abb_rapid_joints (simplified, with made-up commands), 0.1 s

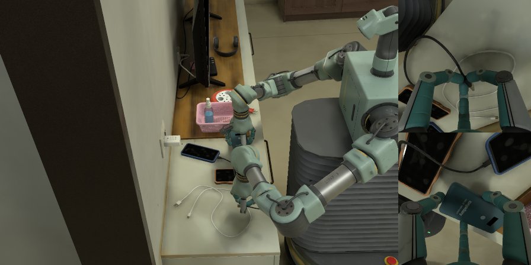R joints 44 32 -47 110 119 -150 -158, 449 -187 64, 0 0 -100, 11 -99 0, 76, tips 0 -50 148, 43 21 148, -36 18 148. L joints 65 32 -83 106 -147 110 117, 451 125 41, 0 0 -100, 18 98 0, 6, tips 0 13 133, 8 -6 132, -8 -7 132. Torso joints 49. Base. Camera 507 1217 1280, 6 -77 -63, -100 -2 -7
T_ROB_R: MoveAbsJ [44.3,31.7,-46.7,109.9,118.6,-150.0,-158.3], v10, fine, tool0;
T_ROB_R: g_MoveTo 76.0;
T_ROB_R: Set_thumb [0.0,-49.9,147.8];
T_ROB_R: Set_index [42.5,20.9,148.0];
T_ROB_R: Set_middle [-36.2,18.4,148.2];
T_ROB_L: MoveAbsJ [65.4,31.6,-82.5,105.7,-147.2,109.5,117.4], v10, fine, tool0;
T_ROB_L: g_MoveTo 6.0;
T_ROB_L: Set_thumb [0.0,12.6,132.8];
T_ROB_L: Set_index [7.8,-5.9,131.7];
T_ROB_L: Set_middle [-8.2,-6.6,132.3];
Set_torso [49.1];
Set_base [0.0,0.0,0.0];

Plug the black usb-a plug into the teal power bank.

T_ROB_R: MoveAbsJ [45.5,32.1,-47.5,110.1,119.5,-149.6,-156.9], v50, fine, tool0;
T_ROB_R: g_MoveTo 61.0;
T_ROB_R: Set_thumb [0.0,-41.7,145.9];
T_ROB_R: Set_index [27.5,17.1,146.0];
T_ROB_R: Set_middle [-19.4,12.2,145.1];
T_ROB_L: MoveAbsJ [65.4,31.6,-82.7,106.0,-147.3,109.1,116.8], v20, fine, tool0;
T_ROB_L: g_MoveTo 0.0;
T_ROB_L: Set_thumb [0.0,8.1,130.3];
T_ROB_L: Set_index [4.7,-3.2,129.0];
T_ROB_L: Set_middle [-4.9,-2.9,128.7];
Set_base [-0.1,0.0,0.0];
